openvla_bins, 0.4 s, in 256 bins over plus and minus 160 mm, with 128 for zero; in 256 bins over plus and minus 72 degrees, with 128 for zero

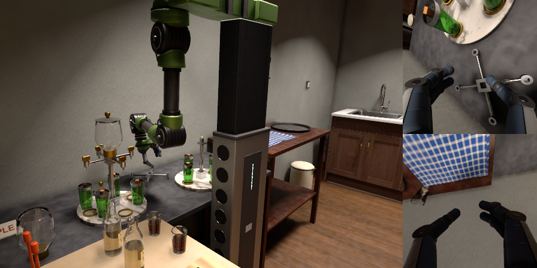R 361 -329 1885, -34 75 57, -76 14 -64, 34, tips 0 -26 146, 12 25 147, -12 25 146. L -251 139 1482, 41 72 57, -31 69 -65, 58, tips 0 38 145, 12 -37 147, -12 -37 147. Base. Camera 608, 2 -97 -23

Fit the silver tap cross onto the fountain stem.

128 128 128 128 128 128 70 128 128 128 128 128 128 128 128 128 109 151 137 109 145 166 117 128 128 128 128 128 128 128 128 128 128 128 128
